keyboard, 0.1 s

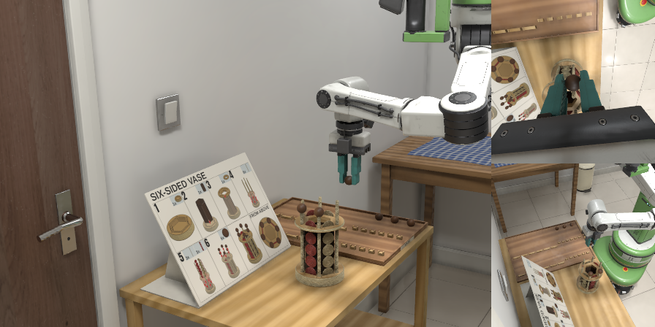R 249 530 1643, 0 100 0, 86 0 -51, 23. Base. Camera 774, -1 28 96, 100 3 0

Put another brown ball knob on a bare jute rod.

> a9 r1 s20 q2 x3
